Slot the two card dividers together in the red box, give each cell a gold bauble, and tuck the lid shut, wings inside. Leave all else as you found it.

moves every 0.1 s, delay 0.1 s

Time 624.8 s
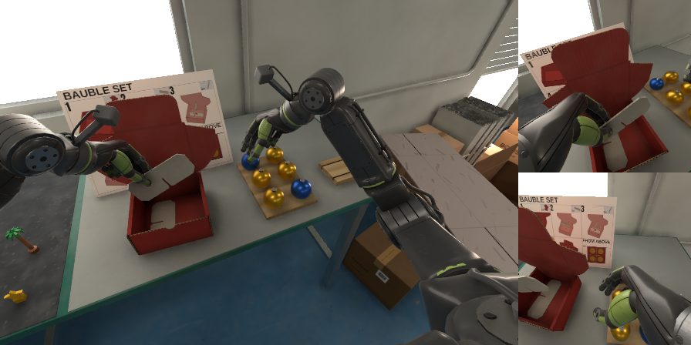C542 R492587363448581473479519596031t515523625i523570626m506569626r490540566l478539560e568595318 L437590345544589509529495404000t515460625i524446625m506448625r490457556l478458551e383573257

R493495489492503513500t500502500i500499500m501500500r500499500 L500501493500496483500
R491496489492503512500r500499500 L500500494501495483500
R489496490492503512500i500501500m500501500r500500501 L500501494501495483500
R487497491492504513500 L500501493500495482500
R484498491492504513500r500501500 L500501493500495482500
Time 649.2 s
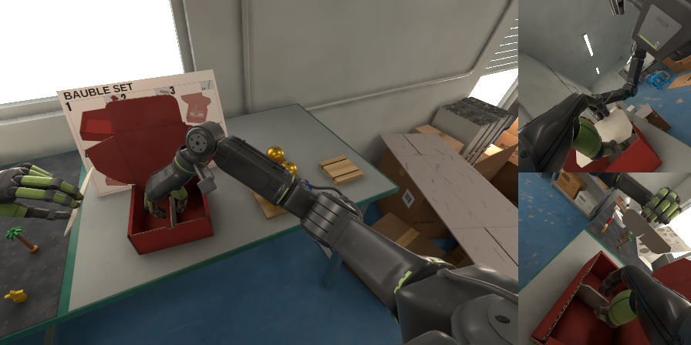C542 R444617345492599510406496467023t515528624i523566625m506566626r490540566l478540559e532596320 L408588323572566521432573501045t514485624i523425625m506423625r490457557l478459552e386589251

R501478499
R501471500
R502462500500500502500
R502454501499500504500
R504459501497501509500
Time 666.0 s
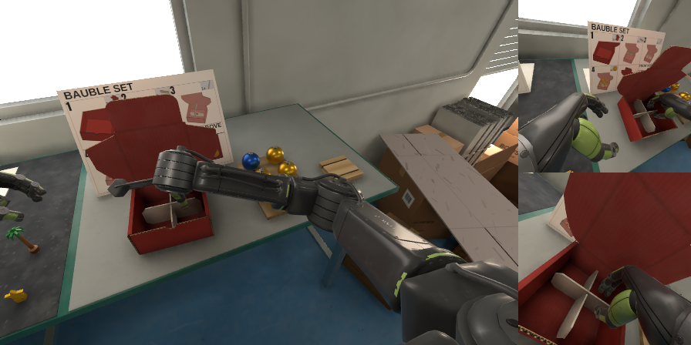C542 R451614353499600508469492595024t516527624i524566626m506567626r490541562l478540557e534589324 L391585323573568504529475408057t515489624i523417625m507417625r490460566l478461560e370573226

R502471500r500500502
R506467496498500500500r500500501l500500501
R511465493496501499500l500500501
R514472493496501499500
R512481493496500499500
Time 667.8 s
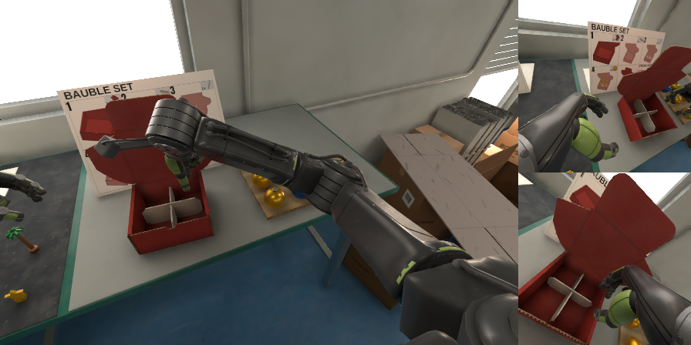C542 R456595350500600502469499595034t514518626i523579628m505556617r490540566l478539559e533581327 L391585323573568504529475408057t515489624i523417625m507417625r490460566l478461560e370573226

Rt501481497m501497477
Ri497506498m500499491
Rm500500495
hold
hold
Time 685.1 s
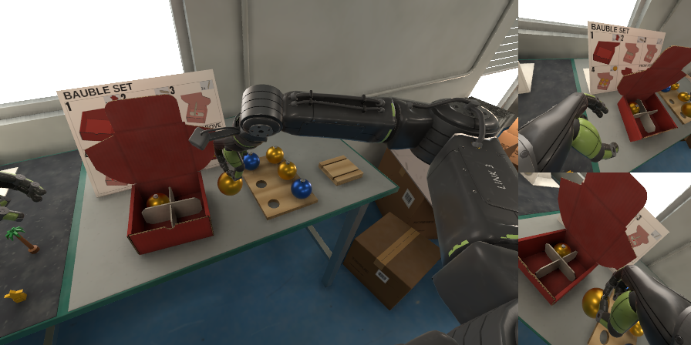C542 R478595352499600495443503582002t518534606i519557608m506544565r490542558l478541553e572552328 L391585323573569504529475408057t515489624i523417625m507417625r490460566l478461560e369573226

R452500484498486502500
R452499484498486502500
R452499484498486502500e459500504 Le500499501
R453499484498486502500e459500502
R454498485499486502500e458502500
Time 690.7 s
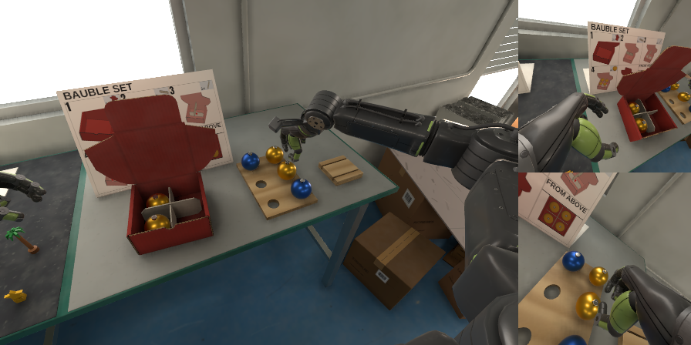C542 R520610390499600500469500595009t518530606i518565608m507543574r490540566l478539560e589560319 L391585323573569504529475408057t515489624i523417625m507417625r490460566l478461560e369573226

hold
R499506497500501500500t500498500i500501500
R499513496500501499500
R500515497i500501500e498503501
R500512498e497501502
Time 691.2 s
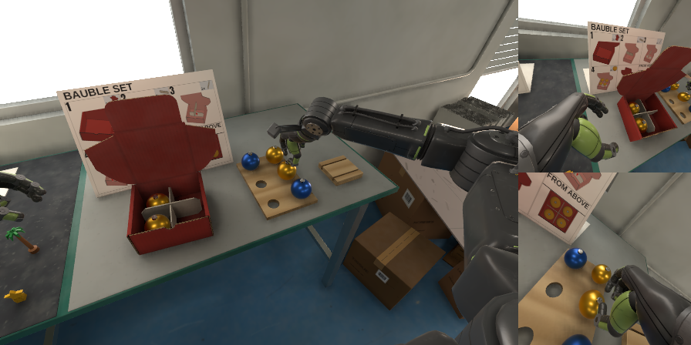C542 R520614389500600500469500595011t518528606i518565608m507543574r490540566l478539560e589561319 L391585323573569504529475408057t515489624i523417625m507417625r490460566l478461560e369573226

R500507499
hold
R501499499
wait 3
Rt499505500i500495500
hold
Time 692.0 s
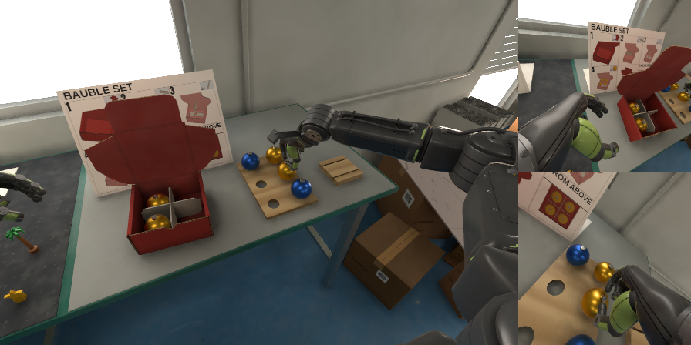C542 R520617389500600500469500595012t518528606i518566608m507543574r490540566l478539560e589561319 L391585323573569504529475408057t515489624i523417625m507417625r490460566l478461560e369573226

Rt500504500
Rt500502500i500495500
Ri500495500
Rt500498500i501495500
Rt500499499i500499499
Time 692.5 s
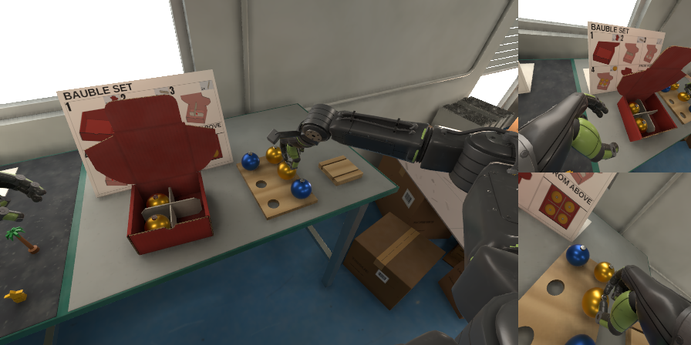C542 R520617389500600500470500595003t517533607i518559608m507543574r490540566l478539560e589561319 L391585323573569504529475408057t515489624i523417625m507417625r490460566l478461560e369573226

Rt501502498i501498498m500500499r500500499l501500499
Rt501504498m500500497r500500497l501500497
R500499499t501504499i501497499
Ri500497499m500500497r500500497
Rt500503499m500500497r500500497l500500498
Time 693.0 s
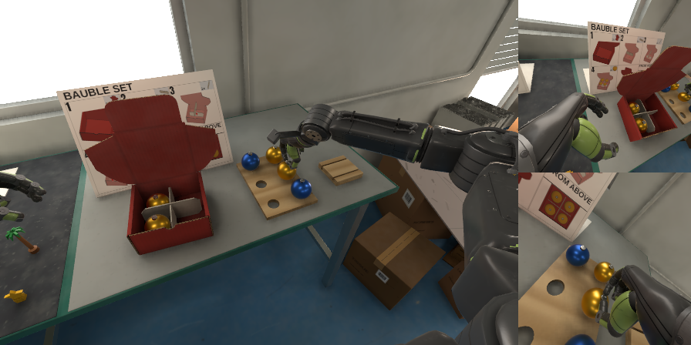C542 R520617389500600500470500595002t518534605i519558607m507544572r490540564l479539557e589561319 L391585323573569504529475408057t515489624i523417625m507417625r490460566l478461560e369573226

R501495499499500500500i500496499m500500497l500500498
R501487499m500500497r500500497l500501498
R501474499i501496498m500500497r500500497l501501498
R500462499500500501500
R494457495500502501500m500501498r500501498l500501498
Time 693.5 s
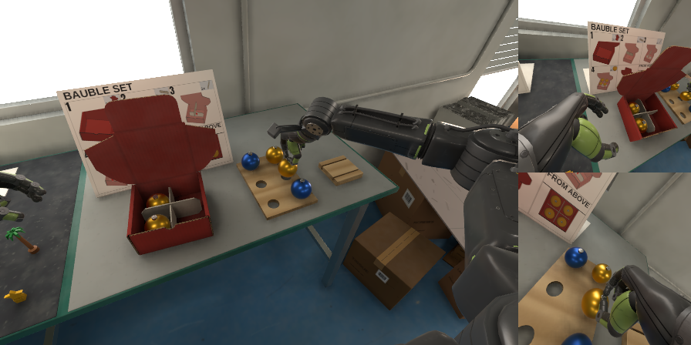C542 R521612389500600499470501595001t518534606i518557608m507544567r490540560l479540554e589560319 L391585323573569504529475408057t515489624i523417625m507417625r490460566l478461560e369573226

R484459488500506500500
R472470481501509500500
R462486475501512501500m500500499r500502499e476492513
R456496471501514501500e468492516
R455499470501515500500
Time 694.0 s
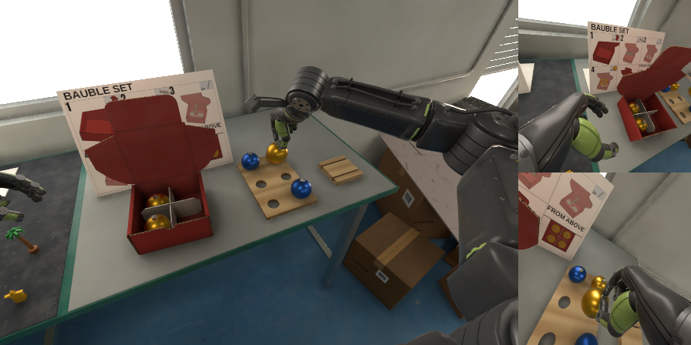C542 R509595382499600500482499598002t518534606i519557608m507545565r490541558l478541552e583554323 L391585323573569504529475408057t515489624i523417625m507417625r490460566l478461560e369573227

R455499471501516501500
R455500473501516501500
R454499477501517501500
R453499481501518501500e440496508
R453499484501518501500 Le500499500
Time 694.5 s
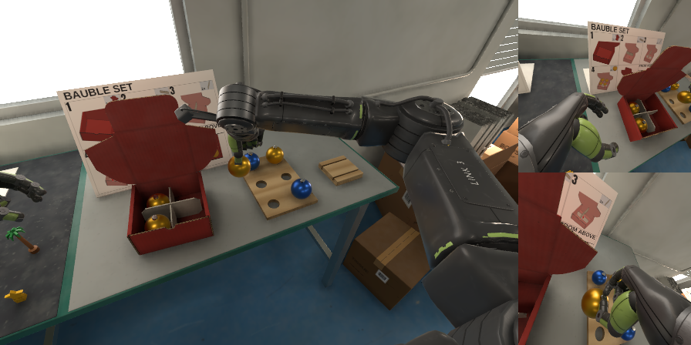C542 R484595368498600503512497599001t518534606i519557608m507544564r490543557l478541552e559553331 L391585323573569504529475408057t515489624i523417625m507417625r490460566l478461560e369573226

R455499487501518501500e438499498
R455498489501518501500e438498493 Le500497500
R457501490501518501500e438494487
R462499492502515502500
R474507493501511501500
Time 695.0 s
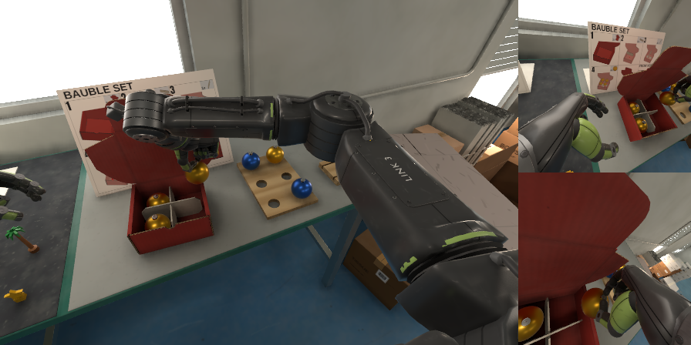C542 R459595361497600506545496589001t518534606i519557608m507544564r490543557l478541552e525549329 L391584323573569504529475408057t515489624i523417625m507417625r490460566l478461560e369573226

R486506496501506501500
R496504499
R501501500
R502499500500500500500
hold
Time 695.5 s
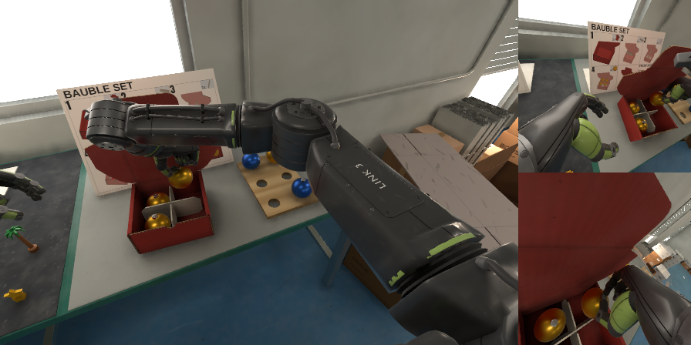C542 R451597360497600507555496584001t518534606i519557608m507544564r490543557l478541552e515551326 L391584323573569504529475408057t515489624i523417625m507417625r490460566l478461560e370573227

R501499499
R501499499
R501504501
R501513505501500501500
R501522506
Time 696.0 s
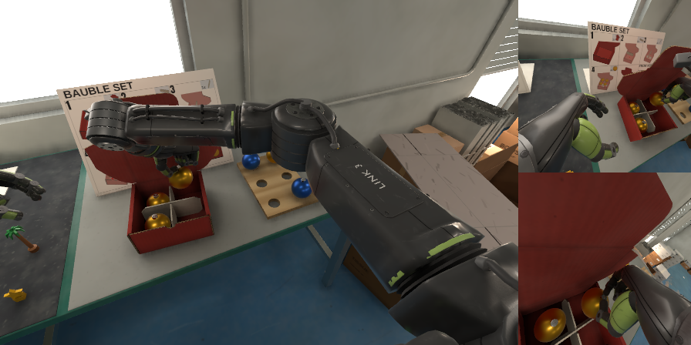C542 R451598360497600507555496584001t518534606i519557608m507544564r490543557l478541552e514551326 L391584323573568504529475408057t515489624i523417625m507417625r490460566l478461560e370573227

R501528504
R501529501
R501529499e497512498
R501523499e496509498
R501514499
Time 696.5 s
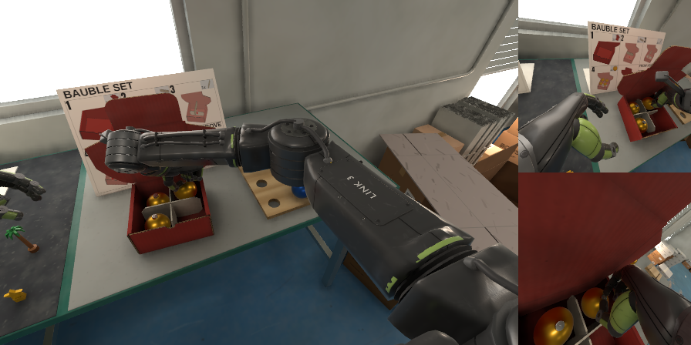C542 R450613362497600508555495584001t518534606i519557608m507544564r490543557l478541552e514559325 L391584323573568504529475408057t515489624i523417625m507417625r490460566l478461560e370573226

R502508499
R502502499
hold
hold
hold
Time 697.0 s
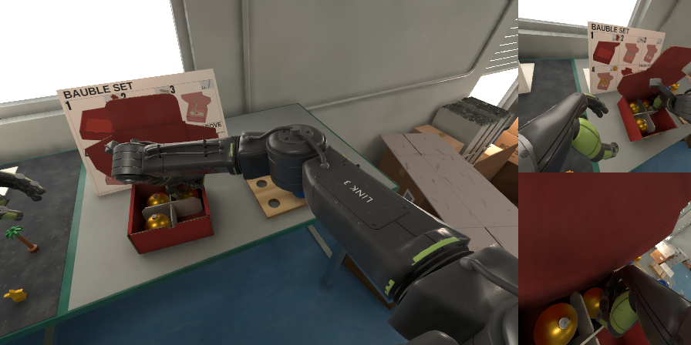C542 R451618362497600508555495584001t518534606i519557608m507544564r490543557l478541552e514562325 L391584323573568504529475408057t515489624i523417625m507417625r490460566l478461560e370573226

R501498500t500501500i500498499
R501497500t499500500i500499500
Rt500498500i500502500
Rt500496501i500504500
hold
R501497499t500498500i499503500m500500501
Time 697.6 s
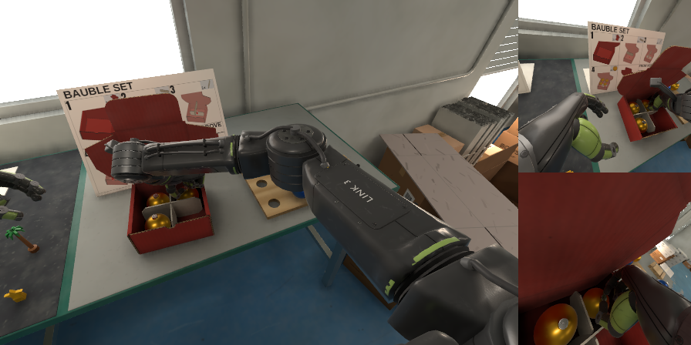C542 R450617362497600508555495583006t517531607i519560608m507544564r490543557l478541552e514561325 L391584323573568504529475408057t515489624i523417625m507417625r490460566l478461560e370573226

R501490499t500501499m500499505r500498504l500500502
R502481498t500501499m500499507r500499504l500499503
R506469497i500501500m500500506
R511461496500497500500m500500505r500500502
R526470501499491499500m500500502r500500502l500500502
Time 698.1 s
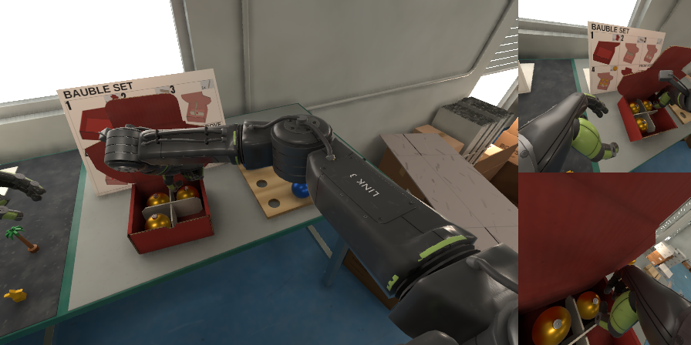C542 R452607361497600508554495584007t517531606i518563608m507544571r490542561l478540555e515558326 L391584323573568504529475408057t515489624i523417625m507417625r490460566l478461560e370573226

R541485506499485499500m500500502e552489516
R548495509499482499500r500500502e562493514
R549498510498481498500r500500502l500500502e561494508
R547501513498481498500e560497503 Le500502501
R545499518499481499500r500500502e559498498
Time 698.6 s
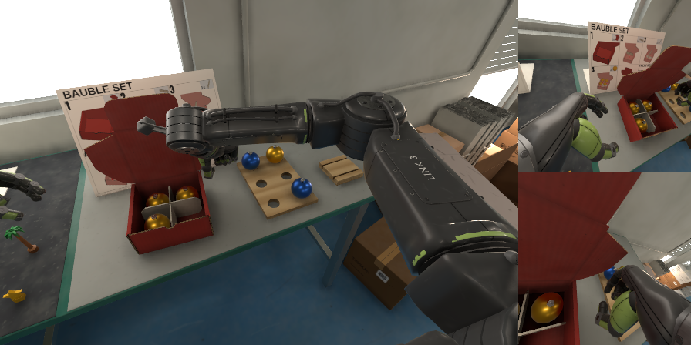C542 R474601365497600505527496596007t517531606i518563608m507544574r490541564l478540558e542550332 L391584323573569504529474408057t515489624i523417625m507417625r490460566l478461560e369572226

R543498528499482499500r500499501
R542504534498483498500r500499501l501499501
R536502541499484499500
R532502545499486499500
R529501546500487499500e514502496
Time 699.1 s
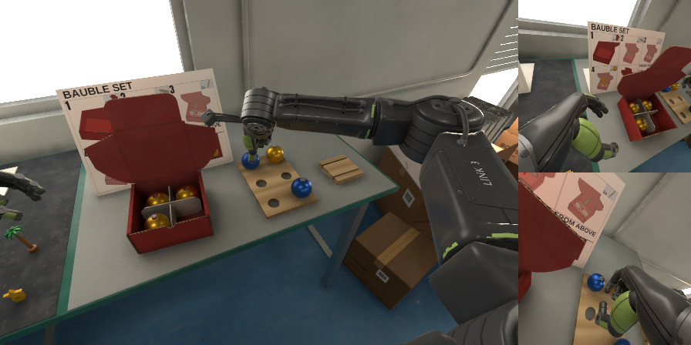C542 R495603383498600502494498600007t517531606i518563608m507544574r490540566l479539559e568552329 L391584323573569504529475408057t515489624i523417625m507417625r490460566l478461560e369573226

R528502547500487500500e507501498 Le500496500
R527503546500487500500
R527505543500489499500
R521510529500493500500
R513517514500496500500
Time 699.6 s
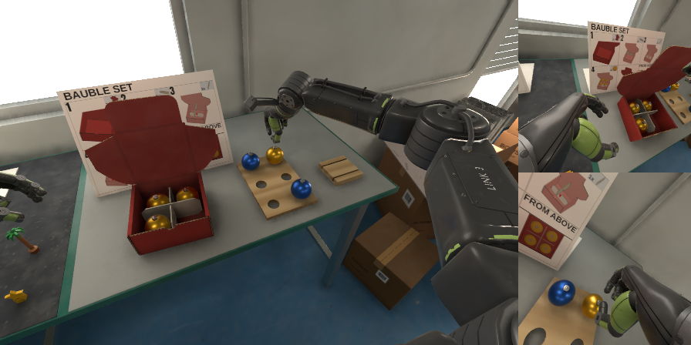C542 R510606407500600501472499596007t517531606i518563608m507544574r490540566l479539559e571555328 L391585323573569504529475408057t515489624i523417625m507417625r490460566l478461560e369573226

R506513504
hold
hold
R500499499
hold
hold
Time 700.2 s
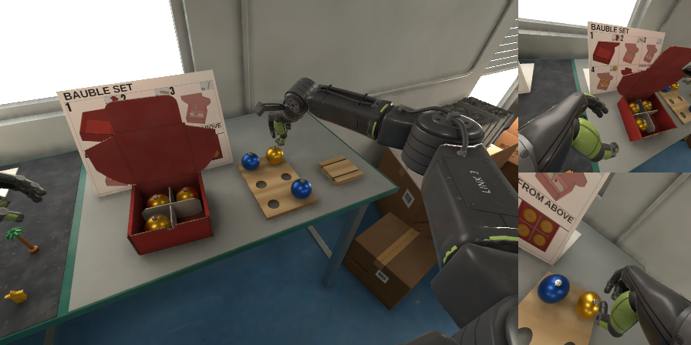C542 R512611409500600501470499595007t517531606i518563608m507544574r490540566l479539559e571558328 L391585323573569504529475408057t515489624i523417625m507417625r490460566l478461560e369573226

R500507498t500497500i499503499
R500514498
R500515498i500502500
R500512499
R501507499
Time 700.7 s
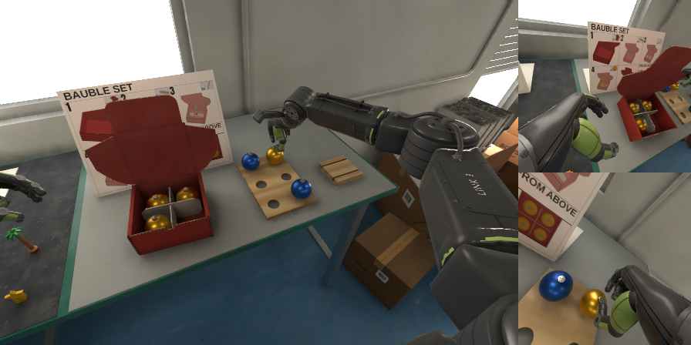C542 R512616409500600501470499595011t517528606i517566608m507544574r490540566l479539559e571560328 L391585323573569504529475408057t515489624i523417625m507417625r490460566l478461560e369573226

R501503499
hold
hold
hold
R500499499499501499500t500505500i500495500
R501501499
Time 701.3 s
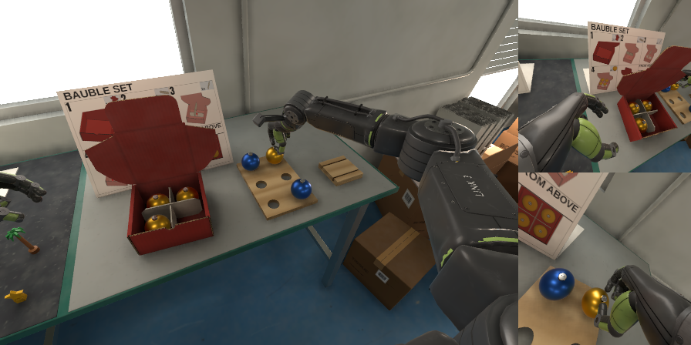C542 R512618409500600500470500595011t517528606i518566608m507544574r490540566l479539559e571561328 L391585323573569504529475408057t515489624i523417625m507417625r490460566l478461560e369573226

Ri500495500
Ri501495500
Rt500497500i501495500
Ri501495500
Rt500497500i500495500
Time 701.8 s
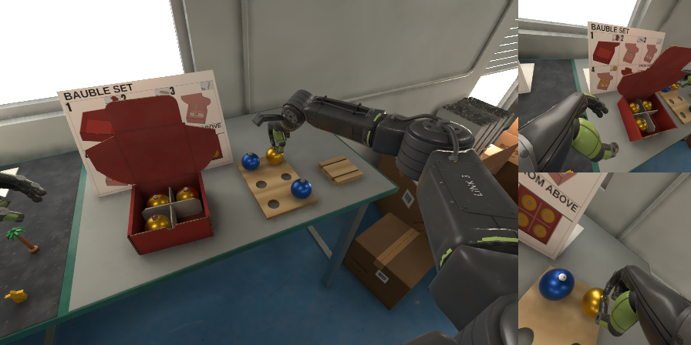C542 R512618409500600500471500596005t517530606i519558608m507544574r490540566l479539559e570561329 L391585323573569504529475408057t515489624i523417625m507417625r490460566l478461560e369573226

Ri500495500
hold
Ri500496500
Rt500503499i500499500
R502501499t500505498i500498499m500500497r500500497l500500498
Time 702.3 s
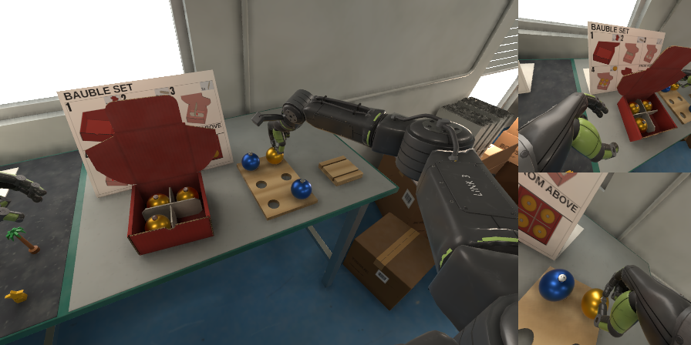C542 R512618409500600500471500596005t517528606i519553607m507544574r490540566l479539559e570561329 L391585323573569504529475408057t515489624i523417625m507417625r490460566l478461560e369573226

R502495499i500499499
R501486499i501497499m500500497l501500497
R501471499i501496498m500500497r500500497e502485500
R500460497t500501500i500497499m500500497l501501498
R495456490500498500500t501500500m500500497r500501497l500501498
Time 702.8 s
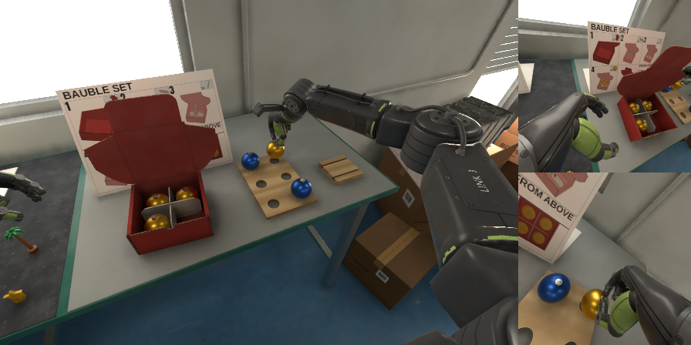C542 R512609409500600500471500596003t517532606i519555608m507544570r491540562l479539556e570557328 L391584323573569504529474408057t515489624i523417625m507417625r490460566l478461560e369572226

R489459482499495500500
R482476470499493499500r499501499
R476490461499491499500t500501499i501497498
R473498456499489499500e505495498
R472499455498489499500
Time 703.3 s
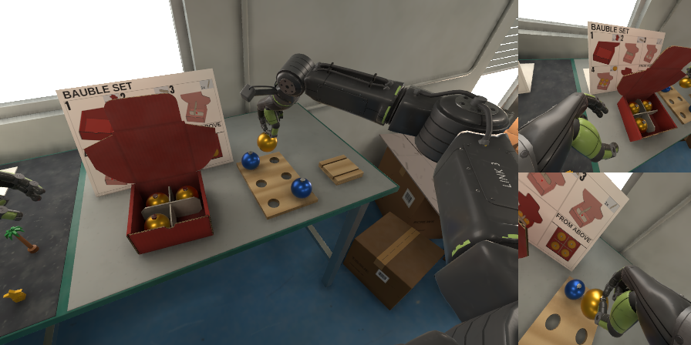C542 R503595394502600499460502591003t518531606i519555608m507544567r490541560l479540554e574551327 L391584323573569504529475408057t515489624i523417625m507417625r490460566l478461560e369572226

R472499455498489499500
R472499456498489499500i500496498
R470499458498488499500t500502499m500500499l500500499
R467499460498487499500t500503499i501495498r500501499l500501499
R464499462498486499500t500502499m500501498r500501498e480495506
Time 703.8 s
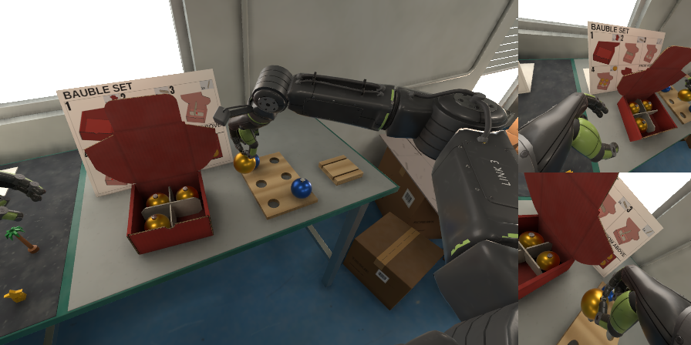C542 R487595371505600497441505580003t518531606i519555608m507544567r490541560l479540554e573549328 L391584323573569504529475408057t515489624i523417625m507417625r490460566l478461560e369572226

R462499464498485499500t500500499i501497499m500500499r500500499
R460499467498485498500m500500501r500500501l500499501
R459500469498484498500i500496498
R459499470498484499500t500501500r500500501
R462499472498485499500
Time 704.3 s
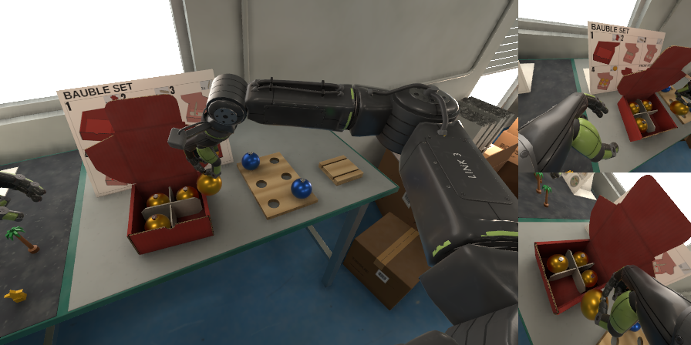C542 R465596353509599496421510560003t518531606i519554608m507544567r490542560l478540554e558548331 L391585323573569504529475408057t515489624i523417625m507417625r490460566l478461560e369572226

R471503479499488500500e472501502
R482507486499492500500e483502501 Le501502502
R493506494
R500503498
hold
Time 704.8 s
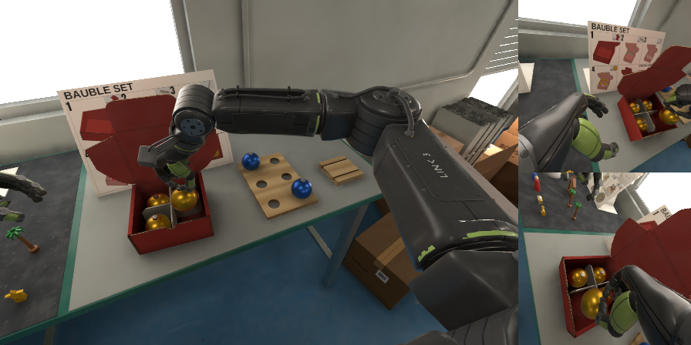C542 R454599345511599495412512546003t517531607i519554608m507544567r490542560l478540554e546549332 L391585323573568504529475408057t515489624i523417625m507417625r490460566l478461560e370573226

hold
hold
R501510499501499501500
R501521499
R501527499500499501500
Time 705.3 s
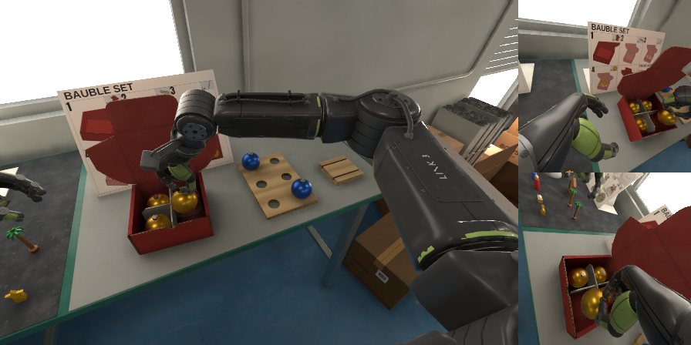C542 R454602345511599496412511546003t517531607i519554608m507544567r490542560l478540554e547551333 L391585323573568504529475408057t515489624i523417625m507417625r490460566l478461560e370573226

R501527499
R502527499
R501525499
R501518499
R501510499e497502500
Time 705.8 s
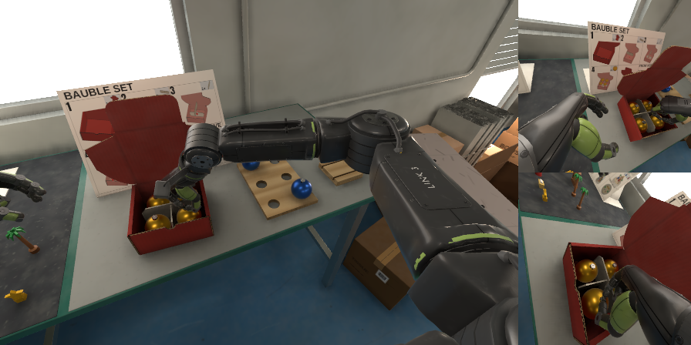C542 R453617345510599496411511545003t517531607i519554608m507544567r490542560l478540554e547559332 L391585323573568504529475408057t515489624i523417625m507417625r490460566l478461560e369573226

R501504499
hold
hold
Ri501497498m500500501
R502498500t500501500i500499500
Rt500499500i500501500m500500499
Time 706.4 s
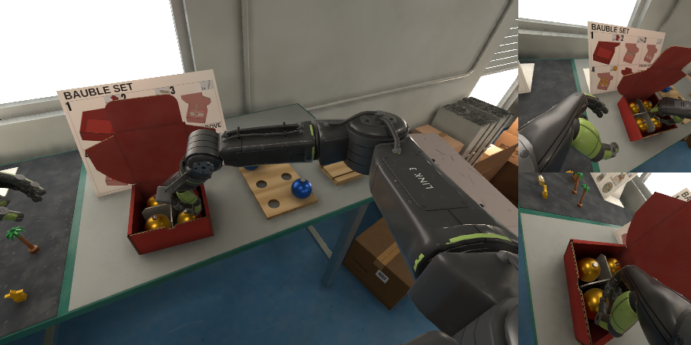C542 R453618345510599496412510545003t517531607i519554608m507544567r490542560l478540554e546559332 L391585323573568504529475408057t515489624i523417625m507417625r490460566l478461560e369573226

Rt500496500i499503500m500500499
Rt500494499i500505499
R501498499
R501492499t500501500i499507500m500500502r500500502l500500502
R501483500t500504500m500500505r500498503
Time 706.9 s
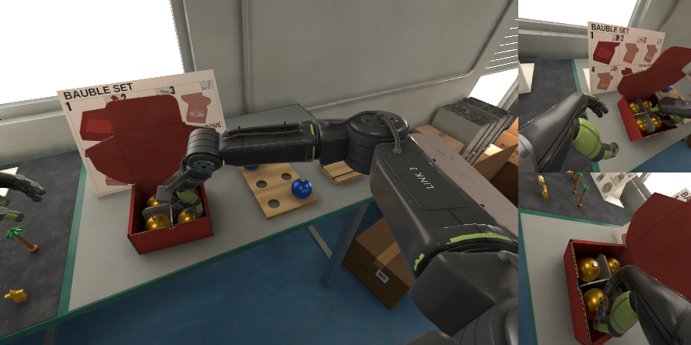C542 R454618345510599496412511545012t517525606i519560608m507544567r490542560l478540554e547559332 L391585323573568504529475408057t515489624i523417625m507417625r490460566l478461560e369573226

R501472500501501500500m499500506r500499505
R500466500501503501500m499500505r500499503l501500502
R499467500501509502500t500501500r500500502
R499472501502514502500r500500502
R498476501503516503500m500500501l500500502
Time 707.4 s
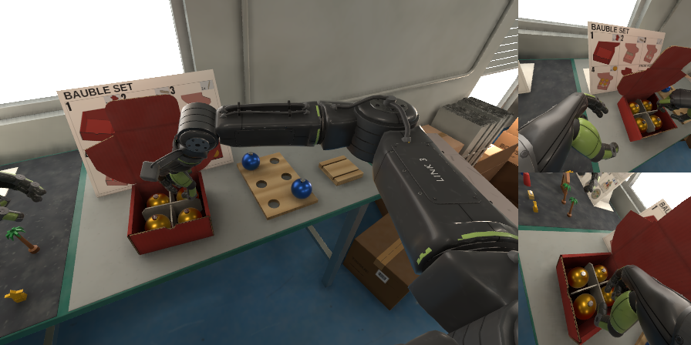C542 R453603345508600497416508554010t517529607i517565608m506544573r490540565l479540558e547553333 L391585323573568504529475408057t515489624i523417625m507417625r490460566l478461560e369573226

R498478501503516503500r500500501
R498479501503516503500e493486499
R499480500503516503500l500499501e490484498
R499482500503514502500
R499486500502510501500
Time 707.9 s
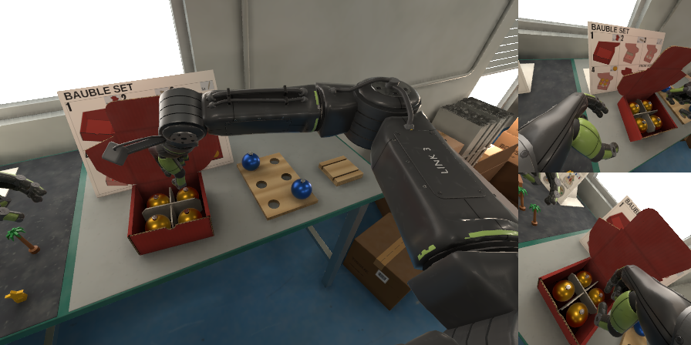C542 R451592346502600501436500577009t517529607i517565608m506543574r490540566l478539560e544545332 L391585323573568504529475408057t515489624i523417625m507417625r490460566l478461560e369573226

R500491500501506501500
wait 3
R501499499
Rt500500501i500501502m500500501
Rt501493509i499509511m500501512
Rt501478517i501523517m499512533
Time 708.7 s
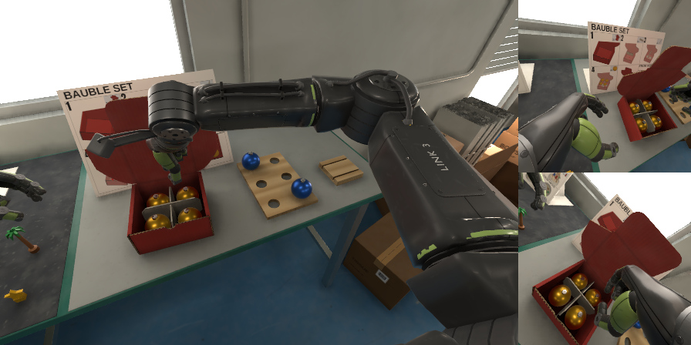C542 R451589346501600502442499581009t518530607i517565609m506543574r490540566l478539560e542543332 L391585323573568504529475408057t515489624i523417625m507417625r490460566l478461560e370573227

Rt500469516i504534513m499542547
Rt498468507i504528505m500555538
Rt498479500i505517499m501546517
Rt498489498i504507499m501527502
Rt498495499m501512499
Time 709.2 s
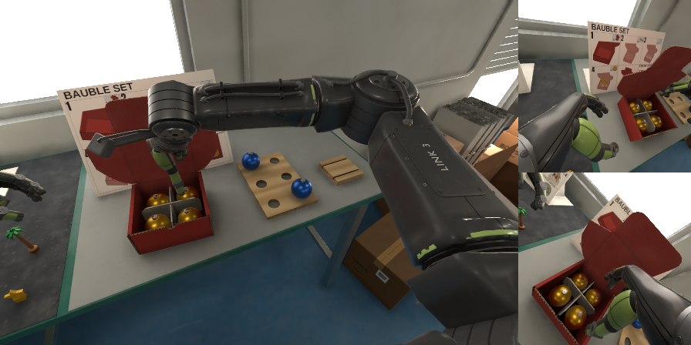C542 R451589346501600502442499581090t517493624i521603625m505594626r490540566l478539560e542543332 L391585323573568504529475408057t515489624i523417625m507417625r490460566l478461560e370573226

hold
hold
R499487502501503501500t500504501i500496501m500497500
R496474504502505503500t500517501i500486501m500487500
R493462506503507504500t500516501i500486501
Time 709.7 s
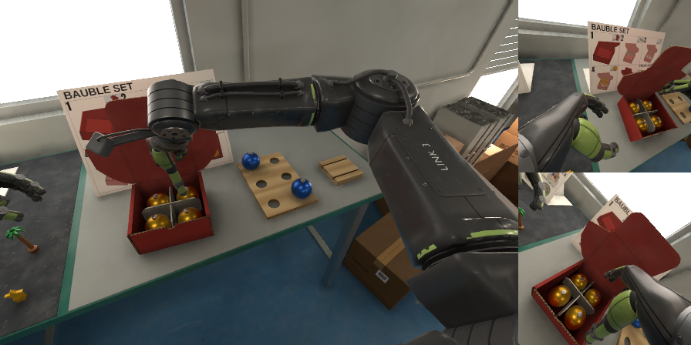C542 R450587347501600503443498582096t515489623i524605625m506605625r490540566l478539560e541542331 L391585323573568504529475408057t515489624i523417625m507417625r490460566l478461560e369573226

R492455508504510505500t500513500i500489500m500488500
R491450509504511506500t500512500i500489500m500488500e486476493
R491449509503511506500t500514500i500489500m500488500e485474491
R490450510504510505500t500515500i500489500m500488500
R490453514504510504500t500511500i500488500m500488500
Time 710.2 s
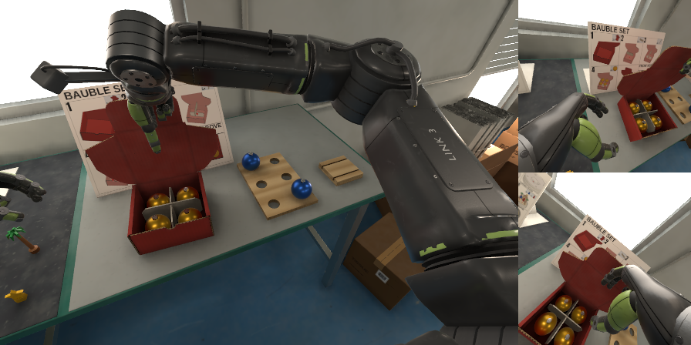C542 R445564351492599509459488590057t515512624i524584626m506585625r490540566l478539560e535531328 L391585323573568504529475408057t515489624i523417625m507417625r490460566l478461560e370573226

R488465525503508503500t500509500i500488500m500488500
R487479535503504501500t500499500i500498500m500499500
R489490535503502499500t500506499i500497499m500497499r500500498l501501498
R492497527t500499500i500498500m500499500r500500499l501500500
R497500514t500505499i500494499m500495499r500500499l501500499
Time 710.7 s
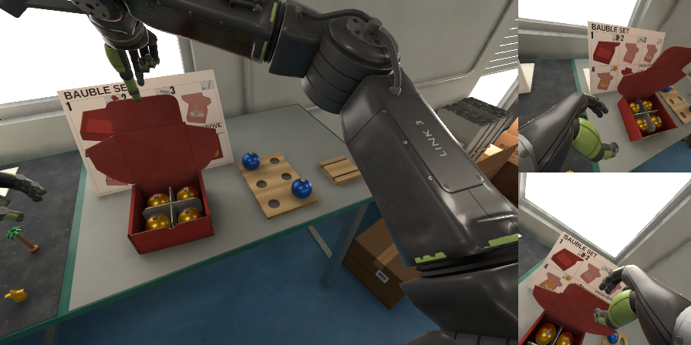C542 R438547366491598516470482594035t515522624i524573625m506574625r490540566l478539560e524526324 L391585323573568504529475408057t515489624i523417625m507417625r490460566l478461560e370573227

R500499504501500500500t500501500i500497500m500497500r500500501l500500501
Rt500503500i500499500m500499500
Rt500506499i499499500m500499500r500501498l500500498
R502499500t500500501i500499500m500500501r500500501l500499500
Rt500498500i500501500m500499500r500500501l500500501
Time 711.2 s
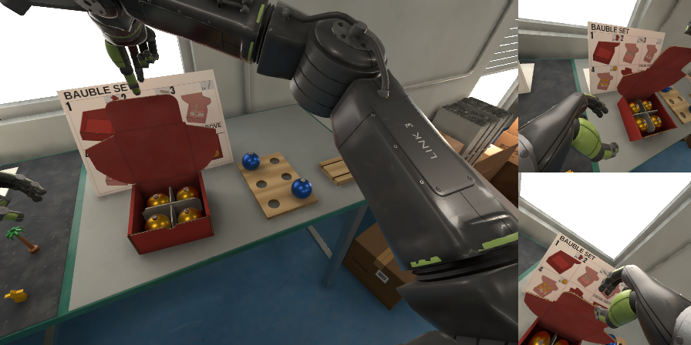C542 R437547370491598516470482594026t515528624i524568625m506569625r490540565l479539559e521526323 L391585323573569504529475408057t515489624i523417625m507417625r490460566l478461560e370573226

Rt500496501m500499501l500500501
Ri500501500m500499500
R502499499
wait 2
R502506499498500500500e499500500
R502513499496500499500
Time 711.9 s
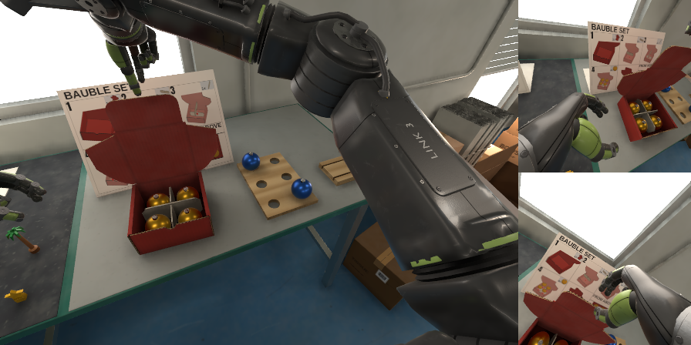C542 R437548370491598517470481594028t515525625i524569625m506568625r490540566l478539559e522526323 L391585323573568504529475408057t515489624i523417625m507417625r490460566l478461560e370573226

R502515500496499499500
R502515499
R502514499
R502512499
R502507499
